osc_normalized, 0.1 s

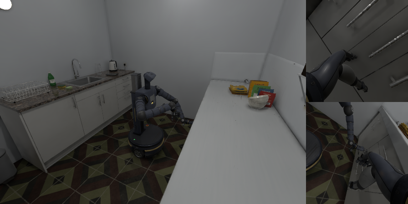R 474 -183 743, 0 0 -100, 18 98 0, 70, tips 15 4 124, 21 89 126, 4 89 126, -12 90 122, -27 88 109. L 705 186 444, 77 -4 -64, -64 2 -77, 96, tips 15 12 123, 21 -102 125, 4 -107 125, -13 -107 121, -28 -104 102. Base. Camera 842 -1462 1525, -40 82 -41, 90 44 -1

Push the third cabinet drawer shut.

[0.000, 0.000, 0.000, 0.000, 0.000, 0.000, -0.45, 0.000, 0.000, 0.000, 0.000, 0.000, 0.000, 0.000, 0.000, 0.000, 0.000, 0.000, 0.000, 0.000, 0.000, 0.000, 0.002, -0.002, 0.000, 0.000, 0.000, 0.000, -1.00, 0.000, 0.000, 0.000, 0.000, 0.000, 0.000, 0.000, 0.000, 0.000, 0.000, 0.000, 0.000, 0.000, 0.000, 0.000, 0.000, 0.000, 0.000]
